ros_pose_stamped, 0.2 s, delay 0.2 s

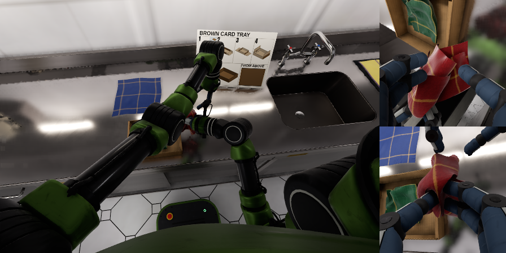R 461 -81 206, 66 18 -73, 0 -97 -23, 1, tips 0 -11 145, 12 8 146, -12 6 146. L 551 -101 181, -34 58 -74, -6 -80 -60, 36, tips 0 28 146, 12 -26 146, -12 -26 147. Base. Camera 98 -12 813, 48 -7 -88, -15 -99 0
right_pose: {position: {x: 0.4609, y: -0.0811, z: 0.2061}, orientation: {x: -0.928, y: 0.040, z: -0.353, w: 0.111}}
right_gripper: {position: 0.0008}
right_thumb: {thumb_x: 0.0000, thumb_y: -0.0110, thumb_z: 0.1452}
right_index: {index_x: 0.0115, index_y: 0.0076, index_z: 0.1461}
right_middle: {middle_x: -0.0115, middle_y: 0.0061, middle_z: 0.1460}
left_pose: {position: {x: 0.5514, y: -0.1007, z: 0.1808}, orientation: {x: -0.933, y: -0.026, z: 0.172, w: 0.314}}
left_gripper: {position: 0.0364}
left_thumb: {thumb_x: 0.0000, thumb_y: 0.0275, thumb_z: 0.1456}
left_index: {index_x: 0.0115, index_y: -0.0259, index_z: 0.1463}
left_middle: {middle_x: -0.0115, middle_y: -0.0261, middle_z: 0.1471}
base: {forward: 0.0000, left: 0.0000, turn_left: 0.000}

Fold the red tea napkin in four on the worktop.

right_pose: {position: {x: 0.4611, y: -0.0809, z: 0.2062}, orientation: {x: -0.928, y: 0.040, z: -0.354, w: 0.112}}
right_gripper: {position: 0.0000}
right_thumb: {thumb_x: 0.0000, thumb_y: -0.0012, thumb_z: 0.1410}
right_index: {index_x: 0.0115, index_y: 0.0012, index_z: 0.1427}
right_middle: {middle_x: -0.0115, middle_y: -0.0005, middle_z: 0.1432}
left_pose: {position: {x: 0.5494, y: -0.0982, z: 0.1716}, orientation: {x: -0.930, y: -0.028, z: 0.171, w: 0.324}}
left_gripper: {position: 0.0365}
left_thumb: {thumb_x: 0.0000, thumb_y: 0.0276, thumb_z: 0.1450}
left_index: {index_x: 0.0115, index_y: -0.0262, index_z: 0.1464}
left_middle: {middle_x: -0.0115, middle_y: -0.0259, middle_z: 0.1472}
base: {forward: 0.0000, left: 0.0001, turn_left: 0.000}
